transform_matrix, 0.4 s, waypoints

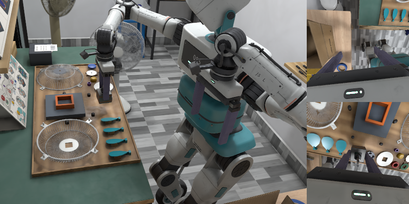R 407 -253 99, 0 0 -100, -10 -100 0, 56. L 281 279 307, 0 0 -100, 0 -100 0, 128. Base. Camera 788 803 865, -42 -70 -58, -89 45 10
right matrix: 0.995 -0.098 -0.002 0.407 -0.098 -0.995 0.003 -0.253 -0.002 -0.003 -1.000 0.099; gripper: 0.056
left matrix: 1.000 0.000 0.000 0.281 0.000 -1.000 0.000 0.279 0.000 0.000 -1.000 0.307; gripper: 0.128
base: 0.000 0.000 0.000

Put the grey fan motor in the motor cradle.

right matrix: 0.984 -0.176 0.004 0.549 -0.176 -0.984 0.002 -0.313 0.004 -0.002 -1.000 0.133; gripper: 0.046
